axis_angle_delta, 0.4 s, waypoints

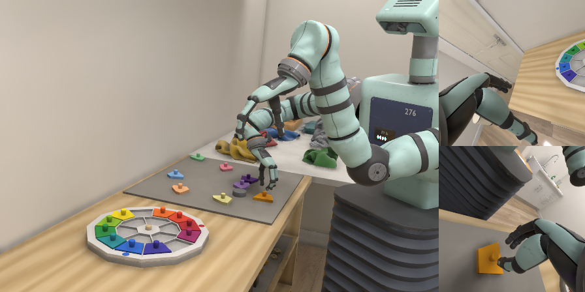R 260 -324 61, 0 0 -100, 0 100 0, 26, tips 13 20 104, 20 58 105, 6 59 105. L 575 52 327, 0 0 -100, -100 0 0, 81, tips 13 10 103, 18 -89 104, 3 -89 105. Base. Camera 1074 733 504, -50 -83 -24, -87 50 8

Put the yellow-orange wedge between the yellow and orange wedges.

right position: -0.4 -0.7 -1.0; rotation: -0.10 0.17 0.98 2.6; gripper: 2.5; thumb: 0.0 0.0 0.0; index: 0.0 0.0 0.0
left position: 0.0 0.1 -0.1
base: 0.0 0.0 0.0
